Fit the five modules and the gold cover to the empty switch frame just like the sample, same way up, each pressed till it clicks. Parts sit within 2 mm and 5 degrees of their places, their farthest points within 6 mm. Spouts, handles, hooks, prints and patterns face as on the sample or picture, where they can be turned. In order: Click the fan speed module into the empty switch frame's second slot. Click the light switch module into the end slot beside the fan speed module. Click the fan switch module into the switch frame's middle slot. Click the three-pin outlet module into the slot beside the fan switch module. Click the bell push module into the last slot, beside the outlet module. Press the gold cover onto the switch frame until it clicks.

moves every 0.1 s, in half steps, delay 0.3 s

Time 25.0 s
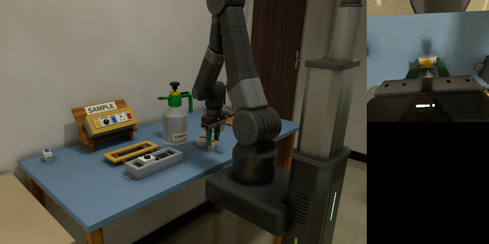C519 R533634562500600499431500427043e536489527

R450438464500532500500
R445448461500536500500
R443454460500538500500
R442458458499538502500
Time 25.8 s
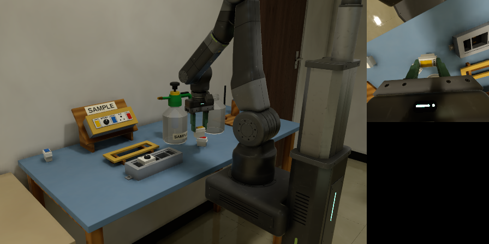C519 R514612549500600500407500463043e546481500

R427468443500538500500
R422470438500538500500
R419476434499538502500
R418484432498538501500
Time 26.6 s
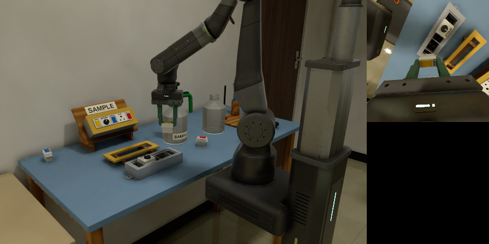C519 R482600524501600500402501520043e543481493

R455522462498538499500
R460526465499538502500
R465532471499536502500
R470538474500534500500
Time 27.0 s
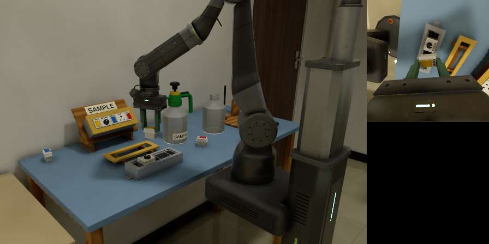C519 R469603513501600500412501547043e532483491

R478542483500526500500
R485544487499518502500
R495538494
R500528500
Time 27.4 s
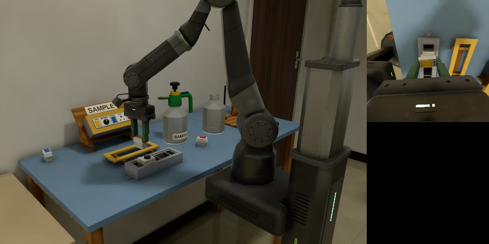C519 R461610507501600500427501568043e522486490

R502512501500500500500
R502502501
hold
hold
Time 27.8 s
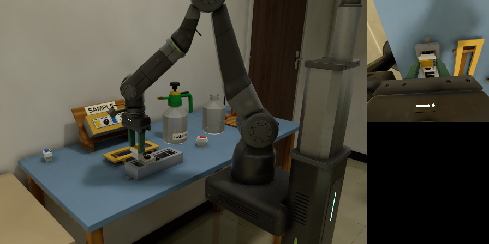C519 R459618506500600500431500572043e516488489

hold
hold
R504498501
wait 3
R504506501
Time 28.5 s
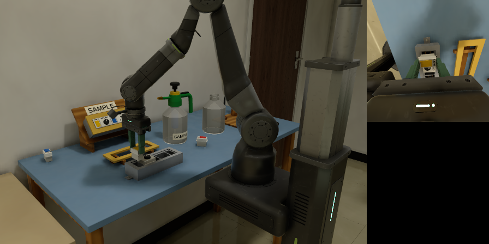C519 R460618506500600500431500572043e517488489

R506516502501500502500
R504522501
R502526501
R502528501
R502528501
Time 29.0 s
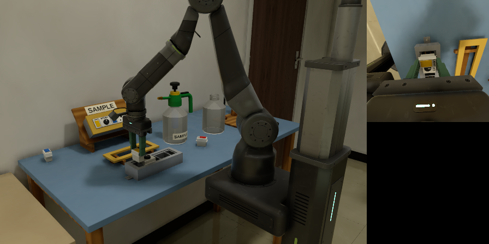C519 R460621506499600500431499572043e515489489

R502528501
R504528501
R504532501
R504534501
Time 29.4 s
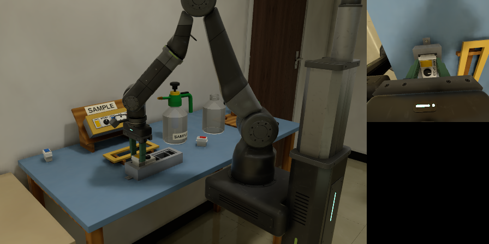C519 R460627506499600500431499572043e509492489

R504532501
hold
hold
R504510501
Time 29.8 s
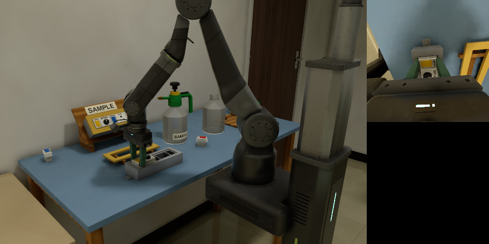C519 R460630506499600500431499572043e507493490

R504498501
R504496501
hold
hold
R502498501500500500500
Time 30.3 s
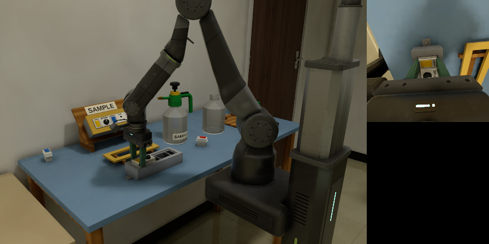C519 R460630506499600500431499572043e507493489

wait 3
R502498501500500500514
R504498501
R504498501501502498500
hold
R502500501500500500505
hold
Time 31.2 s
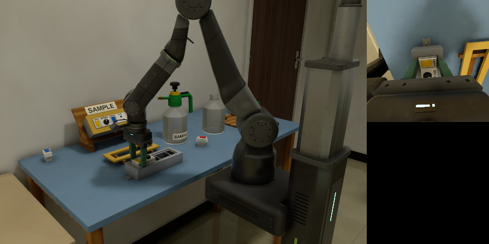C519 R460630506499600501431499573057e507493489

hold
hold
R500484500
R496466501
R481448507
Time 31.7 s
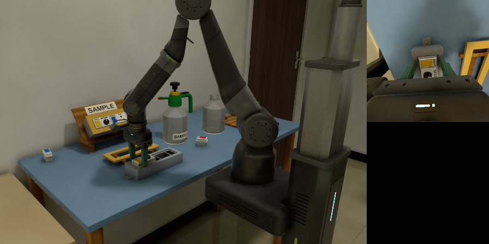C519 R460630506500600501431499573062e507493489

R461436511498500501500
R436440519498502501500
R415454525498502501500
R404472528497502503500
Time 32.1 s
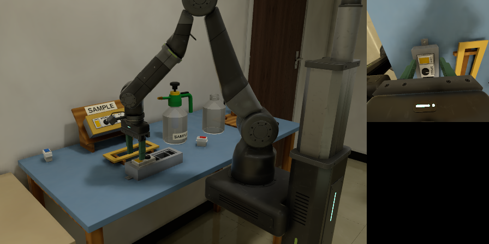C519 R455620508499600500431499573062e513490490

R400486529497502503500
R400494529497502503500
R400498529496504505500
R400500529496504505500
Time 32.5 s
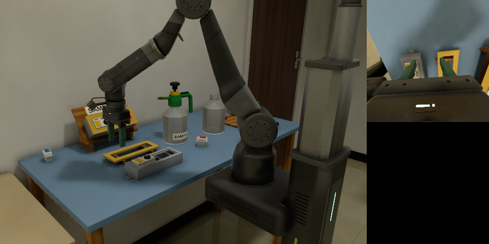C519 R435613514497600498433500574062e504495493

R400500529496504505500
R401494531493506508500
R402486534492506512500
R402488536492506512500
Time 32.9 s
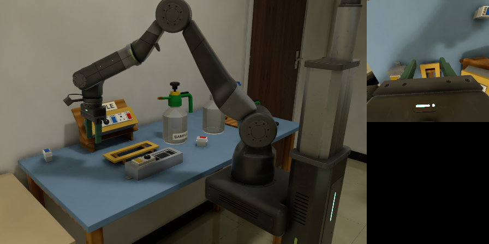C519 R412613520495600495435500576062e490505498

R402496534493508510500
R401506533493506508500
R402512534493504508500
R409524534495504509500
